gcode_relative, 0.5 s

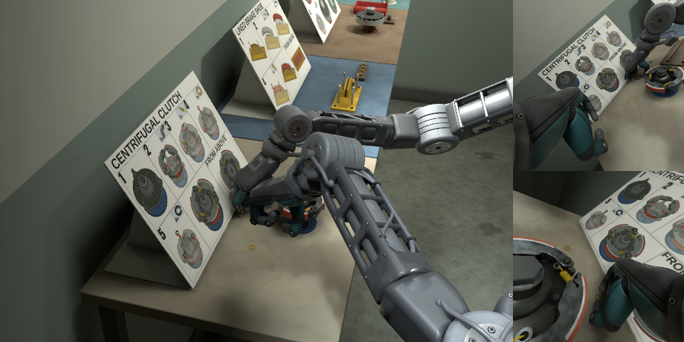R 650 -14 -3, 0 1 -100, 67 75 0, 9, tips 17 30 106, 18 65 108, 6 43 74, -10 40 66. L 520 229 160, 0 1 -100, -95 30 0, 7, tips 17 -31 107, 18 -63 108, 6 -43 74, -10 -40 66. Base. Camera 290 990 802, 28 -79 -55, -94 -34 1

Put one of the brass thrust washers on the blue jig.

T1 G91 G1 X0.1 Y0.2 Z-3.6 A0.0 B0.0 C0.0 S8.5
